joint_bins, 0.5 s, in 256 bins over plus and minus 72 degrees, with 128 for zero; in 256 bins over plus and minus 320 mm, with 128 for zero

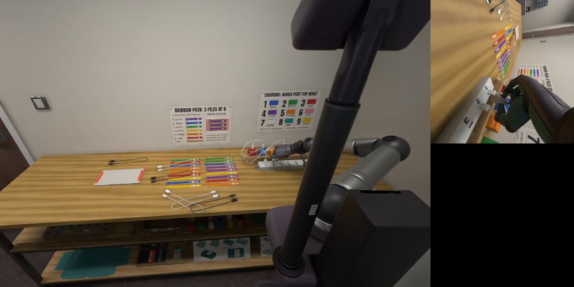R joints 56 76 64 91 -16 25 -130, 641 3 108, 67 9 -74, -13 99 1, 5, tips 18 32 106, 18 60 108, 7 45 63, -10 43 56, -22 42 51. Torso joints 721. Base. Camera -380 354 823, 85 2 -52, 2 -100 0

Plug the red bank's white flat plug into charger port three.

133 149 140 116 121 130 104 0 128 128 128 128 128 128 128 128 128 128 128 128 128 128 128 128 128 128 128
